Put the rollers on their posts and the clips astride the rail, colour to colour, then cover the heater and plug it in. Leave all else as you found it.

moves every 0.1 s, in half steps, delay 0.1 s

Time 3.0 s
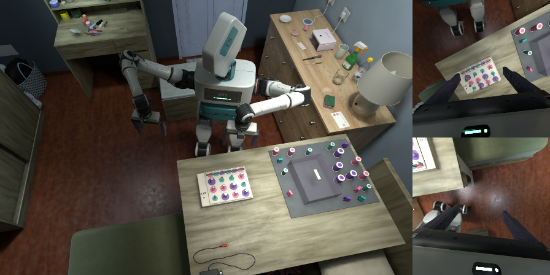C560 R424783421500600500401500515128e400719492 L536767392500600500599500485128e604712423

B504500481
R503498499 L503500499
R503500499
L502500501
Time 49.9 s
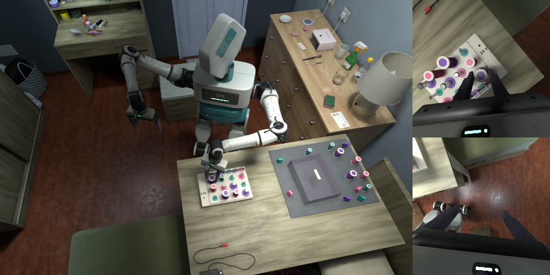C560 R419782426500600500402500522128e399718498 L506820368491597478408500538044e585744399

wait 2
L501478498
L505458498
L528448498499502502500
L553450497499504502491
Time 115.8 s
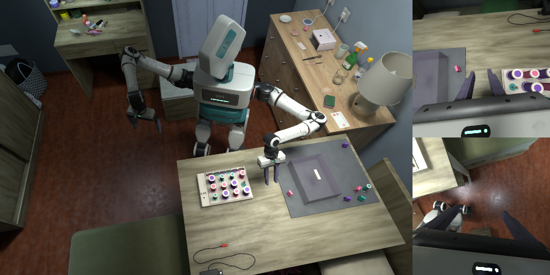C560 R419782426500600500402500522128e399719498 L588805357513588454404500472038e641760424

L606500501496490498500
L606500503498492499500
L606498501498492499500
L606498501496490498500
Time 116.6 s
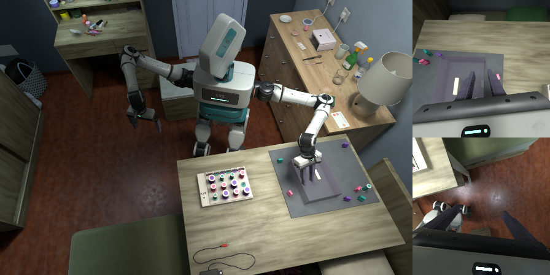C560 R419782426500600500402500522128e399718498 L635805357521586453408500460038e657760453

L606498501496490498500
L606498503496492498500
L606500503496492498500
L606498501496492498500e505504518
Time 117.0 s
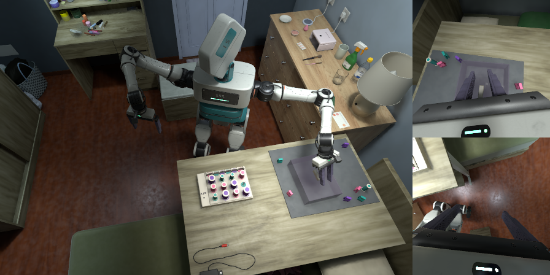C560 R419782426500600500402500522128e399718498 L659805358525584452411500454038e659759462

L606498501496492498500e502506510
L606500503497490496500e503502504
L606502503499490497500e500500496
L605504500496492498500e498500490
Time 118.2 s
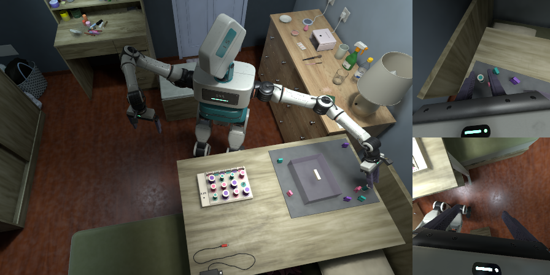C560 R419782426500600500402500522128e399719498 L725816358535581453420500440038e656761451

L503522499500498500500
hold
hold
L500500500
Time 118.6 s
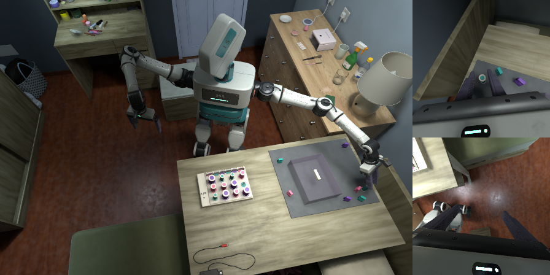C560 R419782426500600500402500522128e399719498 L726820358536581454421500439038e655762449

hold
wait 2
L500516500
L500530500
L501536498
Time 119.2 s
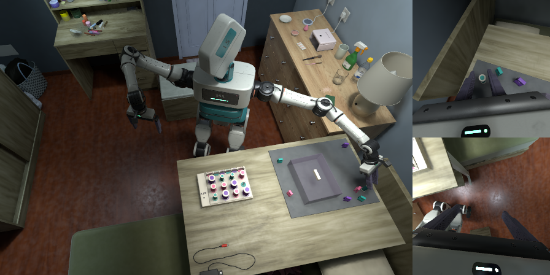C560 R419782426500600500402500522128e399719498 L726820358536581453421500439038e655762448

L500532500500500500478
L500522500
L500512500
hold
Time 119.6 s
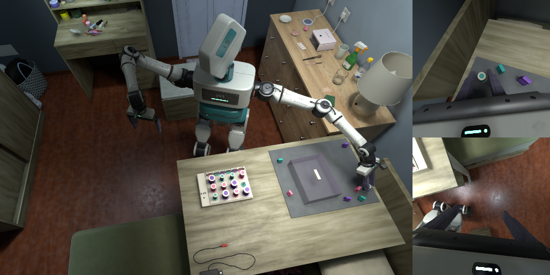C560 R419782426500600500402500522128e399719498 L726828358536581454421500439038e655764447

hold
hold
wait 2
L498480499500500500490
L496456498
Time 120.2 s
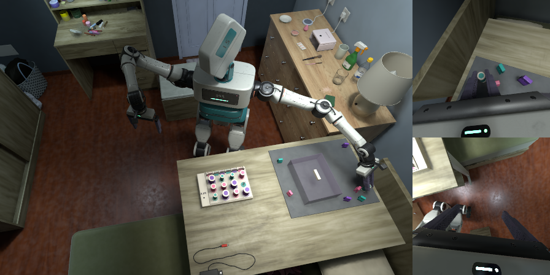C560 R419782426500600500402500522128e399719498 L726828358536581454421500439023e655764447

L486432497500504500500
L472416498500506500500
L452416494500506500500
L435426493500508500500
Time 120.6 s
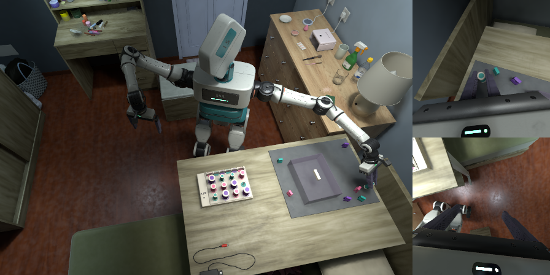C560 R419782426500600500402500522128e399719498 L723814358535581453419500441022e656761451

L419442492500508500500
L407458490500508500500
L401470489499508502500
L396480489501508503500
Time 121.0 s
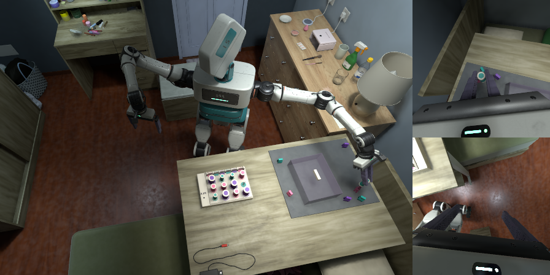C560 R419782426500600500402500522128e399719498 L708802356533581451417501445022e658759459

L395488491502510501500
Re499500502 L394494493502510501500e501506507
L394498495501510503500
L394500493501510503500
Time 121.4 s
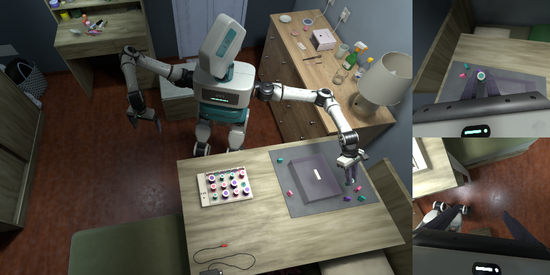C560 R419782426500600500402500522128e399718498 L682797354530581449413501451022e659759462

L395504496502510501500
L393502497500510500500
L393500497499510502500
L394500497501510503500
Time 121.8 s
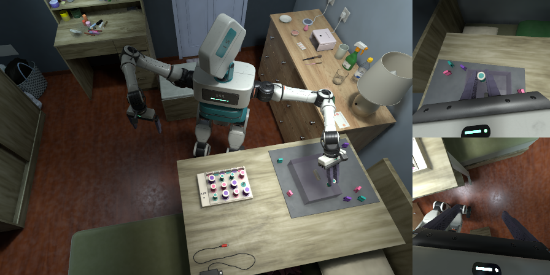C560 R419783426500600500402500522128e399718498 L659797354526581447409501458022e659759461

L395502500502510501500
L395502500500510500500
L394500502500510500500
L394500502502510501500
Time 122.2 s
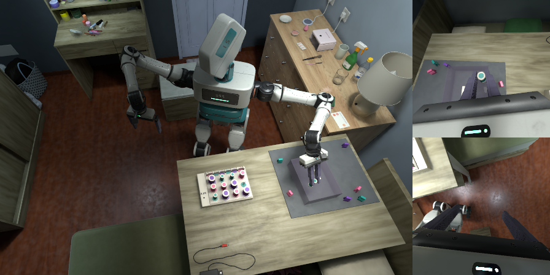C560 R419782426500600500402500522128e399718498 L635797354522581445407501464022e657759454

L396502503501510503500
Re500500500 L395502505499508502500e479494447
L395500506500508500500
L395498506500510500500
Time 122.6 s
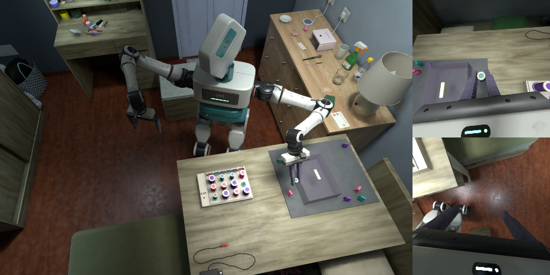C560 R419782426500600500402500522128e399718498 L611797355517581444404500471022e653759443

L396502507502510501500
L396504507502508501500
L395504509500508500500e450492433
L395506511500510500500
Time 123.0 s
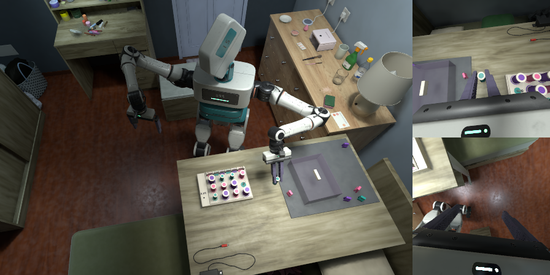C560 R419782426500600500402500522128e399718498 L588797356514581443403500477022e644759428

L396508512500508500500
L399514511499508502500
L405522512499508502500
L421528512500506500500
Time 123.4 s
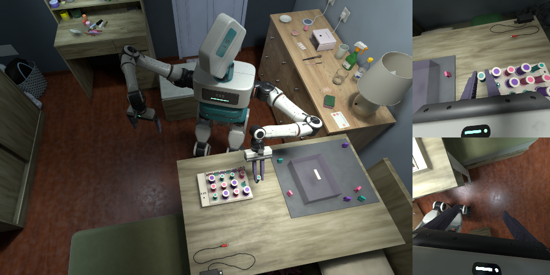C560 R419783426500600500402500522128e399718498 L564799359510581442401500484022e630758414

L447530508500504500500e461508474
L474530503e483506489
L493518501
L499506502
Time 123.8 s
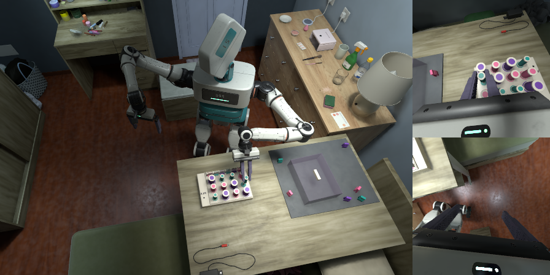C560 R419783426500600500402500522128e399718498 L552806361508581442401501487022e621760407

hold
hold
hold
L502512501
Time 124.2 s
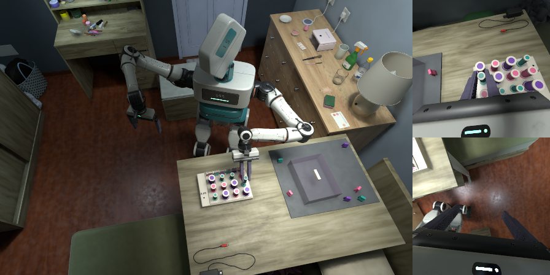C560 R419782426500600500402500522128e399718498 L552807361508581442401500487022e621760407

L503528504502500501500
L501540503
L500548500
L500542500
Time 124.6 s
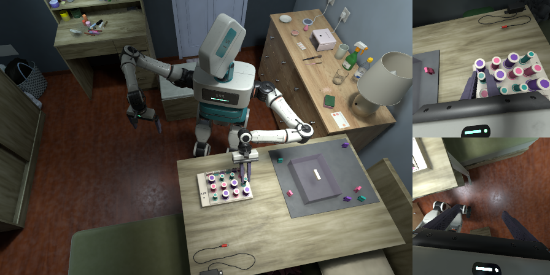C560 R419782426500600500402500522128e399718498 L552813362508581442401500487022e621763408

L500532500500500500510
L500518500500500500509
hold
hold
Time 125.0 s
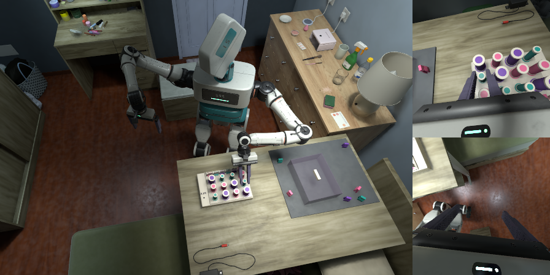C560 R419782426500600500402500522128e399718498 L552819362508581442401500487032e622766408

hold
L500500500
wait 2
L500480500
L502460501
L513452500502500501500
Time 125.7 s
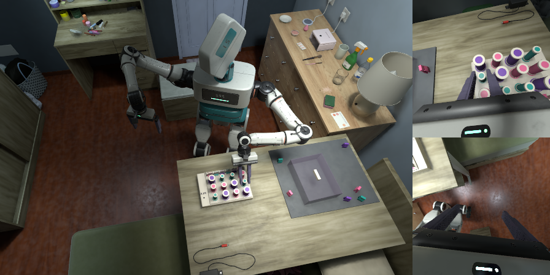C560 R419783426500600500402500522128e399718498 L552818362508581442401500487031e622765408

L530456497504498500493
L561468490508492502500
Re500500500 L588480485514488503500e558482541
L602488483518488504500
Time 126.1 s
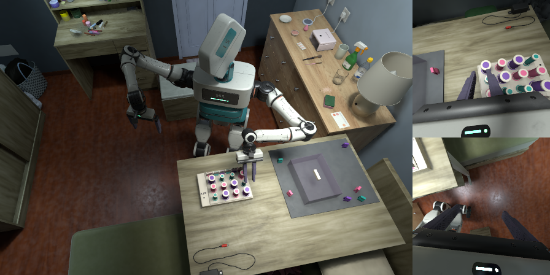C560 R419783426500600500402500522128e399718498 L560808361509583445401500484030e627761411

L605496485518488504500
L607500485518486504500
L605504486520484505500
L603508486520484505500
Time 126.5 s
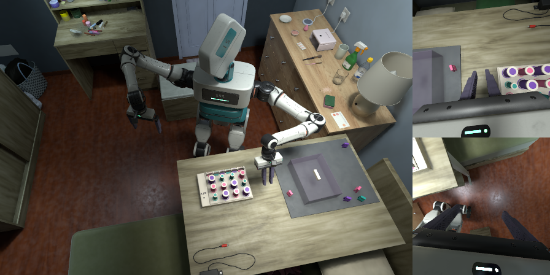C560 R419782426500600500402500522128e399718498 L583807357510590458403499474024e640760422

L603516486518486504500
L597528487516488503500
L588538489515488505500
L569552491513488504500
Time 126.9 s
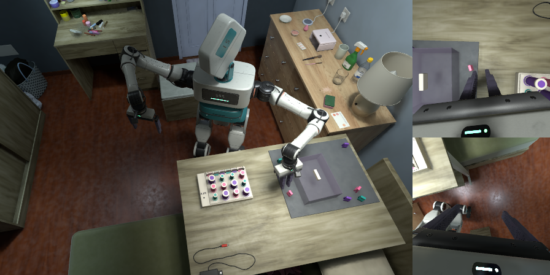C560 R419782426500600500402500522128e399718498 L606811354510596473407500464024e645761429

L547560494510490503500
L526554497505494503500
L509542500504496502500
L502522501e499498497
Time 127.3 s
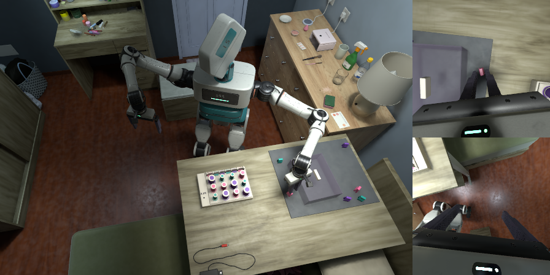C560 R419782426500600500402500522128e399718498 L617823352508598482410500457024e646763430

L500506500
hold
hold
hold
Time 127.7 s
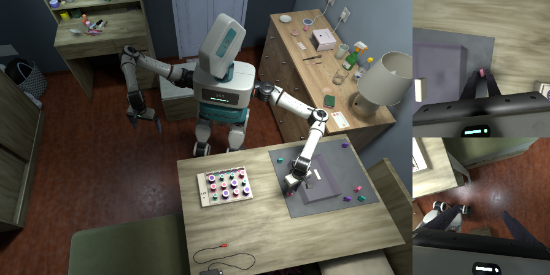C560 R419782426500600500402500522128e399718498 L617826352508598483410500457024e646763430

L498504499500494500500
L497512501500488500500
L497526501500490500500
L497536501
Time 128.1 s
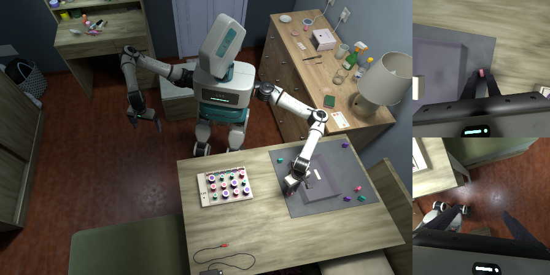C560 R419782426500600500402500522128e399718498 L617827352509598483412500452024e646763430

L500526500
L500512500
hold
hold
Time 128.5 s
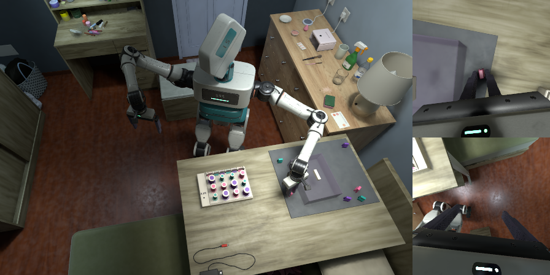C560 R419782426500600500402500522128e399718498 L617832352509598484413500451024e645765430

L500500500500500500476
hold
hold
hold
hold
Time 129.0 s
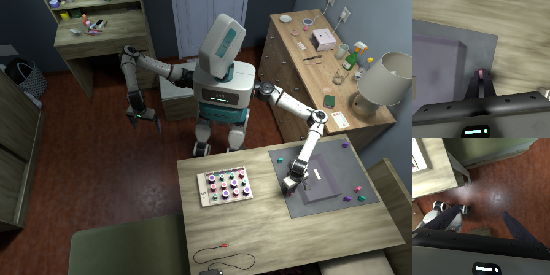C560 R419782426500600500402500522128e399718498 L617832352509598484413500451011e646765430

hold
L498480499
L496456500500506500500
L485432504500518500500
L471418506500528500500
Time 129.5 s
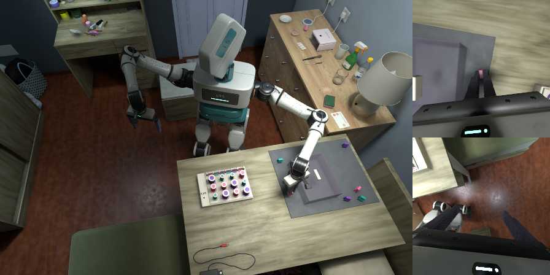C560 R419782426500600500402500522128e399718498 L616826353509598483411500454011e646764430

L453424510500534500500
L438440514500536500500
L429454514500534500500
L423464516502534501500
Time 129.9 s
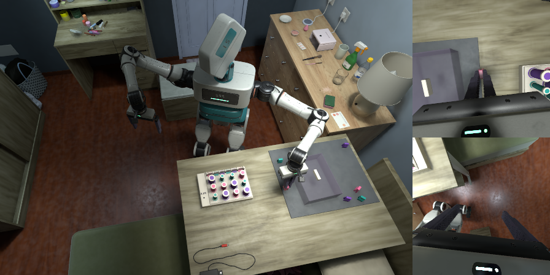C560 R419782426500600500402500522128e399718498 L604810355504598481402500479011e645760428

L422474518502536501500e480486477
L422480518502536501500
L423486516500536500500
L423492516500536500500
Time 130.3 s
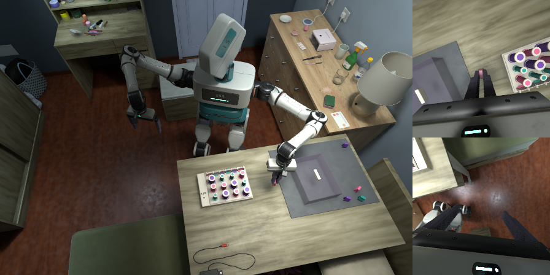C560 R419782426500600500402500522128e399718498 L587805359499598481400500507011e640758423

L425494517500536500500
L424496519501536503500
L424498519501536503500
L425500517500536500500
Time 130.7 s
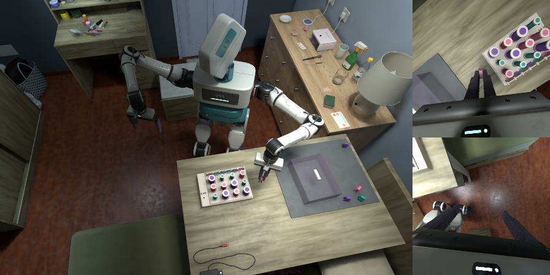C560 R419782426500600500402500522128e399718498 L570803363494598482406500534011e634758417

L425500517500536500500
L427500518502536501500
L427500518501536503500
L424500519499536502500e458494473
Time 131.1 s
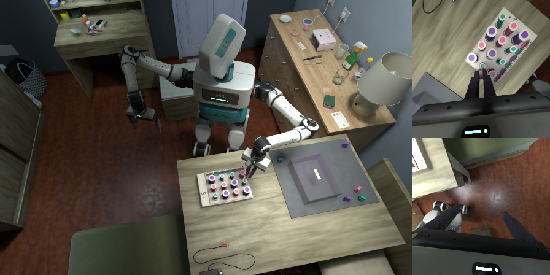C560 R419782426500600500402500522128e399718498 L553803367489598485419500559011e626758411

Re500500500 L422500518500536500500e453490473
L422500518500534500500
L421500520499534502500
L420496519499536502500
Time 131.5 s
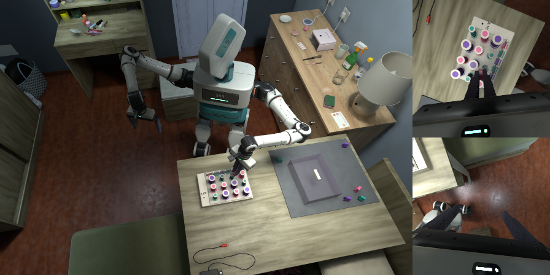C560 R419783426500600500402500522128e399719498 L536803372485598489438500579011e616756405

L419500521500536500500
L414500521500536500500
L412502521499536502500
L416508521499534502500
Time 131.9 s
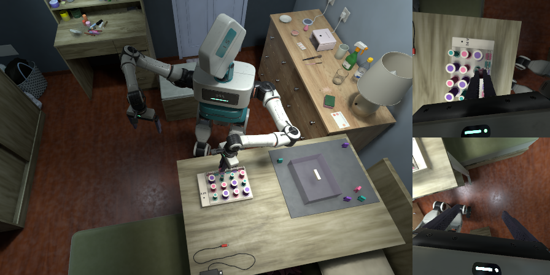C560 R419782426500600500402500522128e399718498 L517803376483598493463500593011e601756400

L434526517499528502500
L454542511500522500500
L477546506500514500500
L492538503
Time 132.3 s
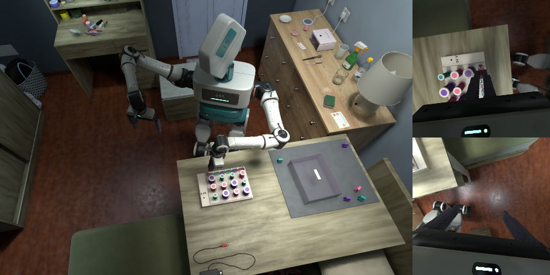C560 R419783426500600500402500522128e399718498 L504810380482598497483500598011e589758397

L500522500
hold
hold
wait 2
L502510496
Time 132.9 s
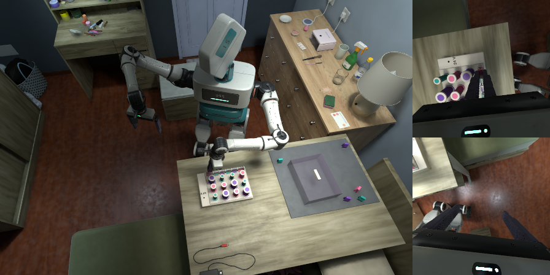C560 R419782426500600500402500522128e399718498 L504814380481598497484500599011e589761397

L504522493
L503528495502498501500
L502530496
L501530498
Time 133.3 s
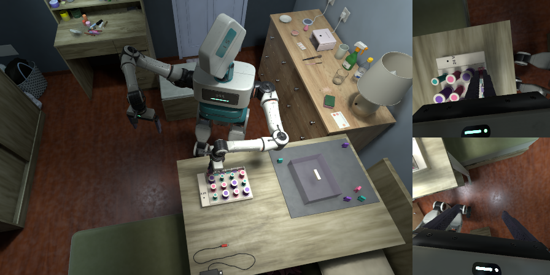C560 R419782426500600500402500522128e399718498 L504818379481598497483500599011e589763397

L500542500
L500550500
L502546501
L502534501
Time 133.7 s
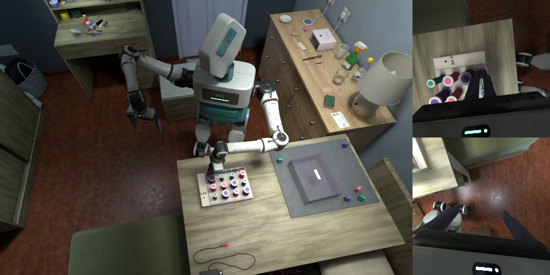C560 R419782426500600500402500522128e399718498 L504822379480598497483500598011e590766398

hold
hold
L503516499
L503504499
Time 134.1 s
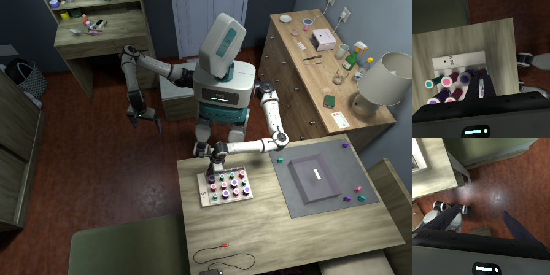C560 R419782426500600500402500522128e399718498 L504823379480598496483500598011e590766398

L503502499
L503500499501500498510
L502500501499500497508
hold
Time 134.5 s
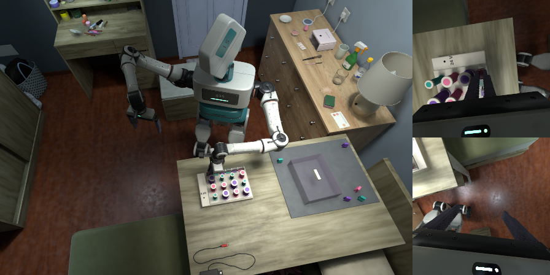C560 R419782426500600500402500522128e399719498 L504823379481598497483499598011e590766398

hold
L500498500500500500500
hold
hold
hold
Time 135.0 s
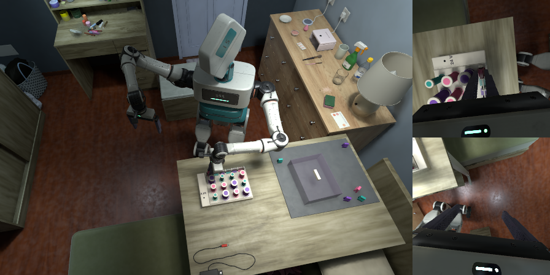C560 R419782426500600500402500522128e399718498 L504823379481598497483500598019e590766398

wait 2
L500482500
L503460499
L511444501
L524440505500500500505
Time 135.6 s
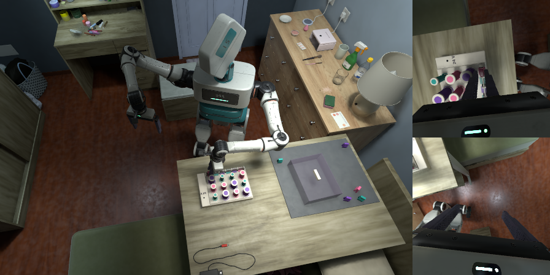C560 R419782426500600500402500522128e399718498 L505817379481598497483500598019e590764397

L551452509
L581468513
L594484517
L598494519
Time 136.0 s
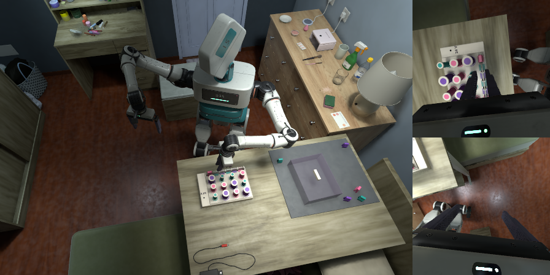C560 R419783426500600500402500522128e399719498 L518808381481598496483501598024e600759399

L599500520
L599502520
L599502521503498499500
L599502521
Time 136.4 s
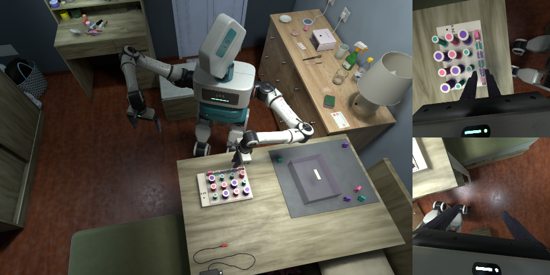C560 R419782426500600500402500522128e399719498 L540807385481598496482500598024e620761407

L598500523e582498564
L600500524e576494573
L600500524
L598502523
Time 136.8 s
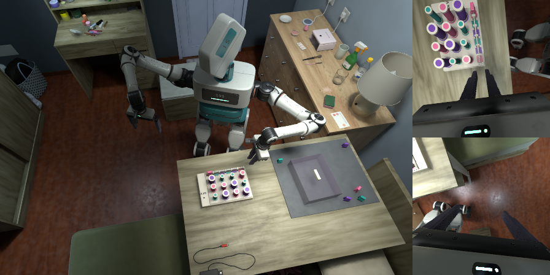C560 R419782426500600500402500522128e399718498 L563807390481598496482500598024e639761422

L597506525501498498500
L596508527
L596512527
L594518526
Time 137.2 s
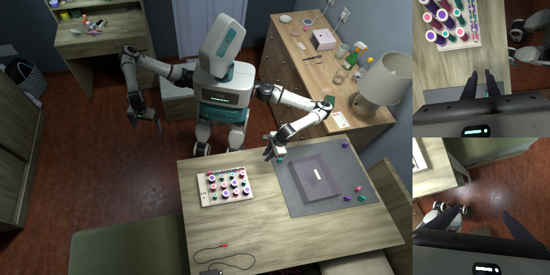C560 R419782426500600500402500522128e399718498 L585809396481598496481500598024e653760442

L592526525
L588536525
L572548522500498500500e511496572
L555556516e505498554
